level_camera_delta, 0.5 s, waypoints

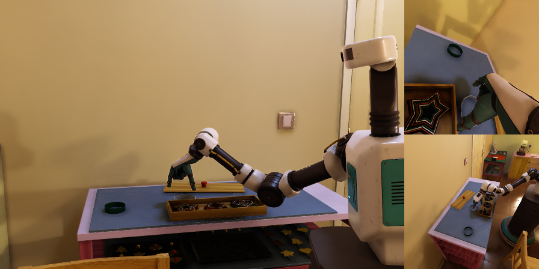R -80 439 1462, 0 100 0, -92 0 38, 64, tips 16 -7 125, 15 101 125, 6 44 74, -10 40 66, -22 39 59. Base. Camera 532, 0 16 99, 100 0 0

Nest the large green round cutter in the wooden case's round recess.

R501497497501500500501t500500500i500500501m500500500r500501500l500500500 B508480526
